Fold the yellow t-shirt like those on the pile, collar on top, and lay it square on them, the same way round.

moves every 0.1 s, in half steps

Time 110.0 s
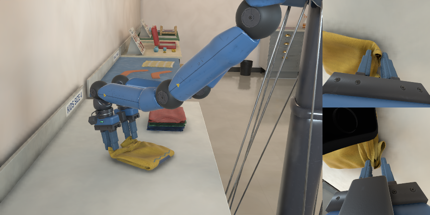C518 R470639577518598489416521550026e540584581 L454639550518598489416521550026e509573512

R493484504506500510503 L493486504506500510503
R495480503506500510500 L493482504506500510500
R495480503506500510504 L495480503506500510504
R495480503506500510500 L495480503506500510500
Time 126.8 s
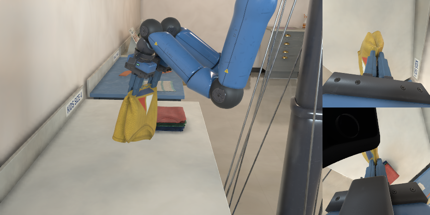C518 R492579564472595517419468549007e575562575 L476579537472595516419468549008e548562486

hold
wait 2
R501500494 L501500494
R501502487499502498500 L503502489
R504504481 L502504485499502498500
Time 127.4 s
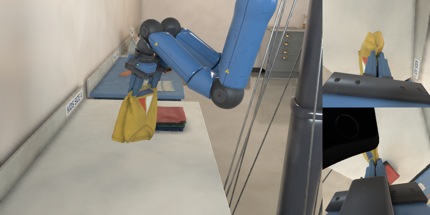C518 R492579563473595516419468550007e575562574 L476580536473595516419468549008e549562485

R504506476499502498500 L502504480
R505508473498502497500 L502506473498502497500
R506508468498502497500 L501508468498504497500
R508508464498504497500 L503508467498504497500
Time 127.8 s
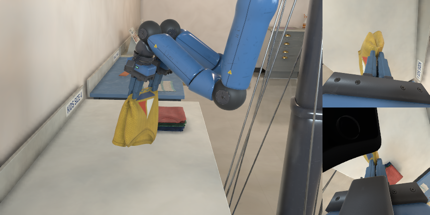C518 R493581557475596516419470551007e574562573 L477581531475596516419471551008e550563483

R506508461497504495500 L505508464498504497500
R507510458497504495500 L503510460496504498500
R507510455495504496500 L504512457495504496500
R508512452495504496500 L505512455497504495500
